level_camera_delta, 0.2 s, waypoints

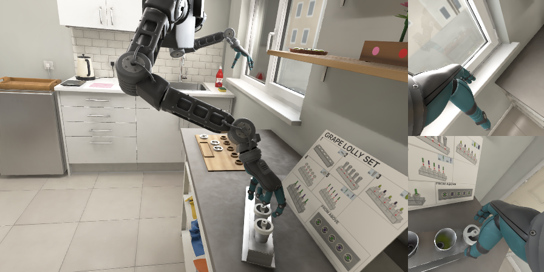R 212 439 601, 2 100 1, 68 -1 -74, 74, tips 15 2 124, 24 90 125, 6 90 125, -10 41 62. L 261 169 1674, 0 100 0, -99 0 16, 96, tips 15 12 123, 21 -106 124, 4 -106 125, -13 -107 122. Base. Camera 553, 3 37 93, 100 -8 0

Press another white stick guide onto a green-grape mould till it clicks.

R495486529500498500499t500501500i500500500m500500500r500499503 L500500500 B500500500
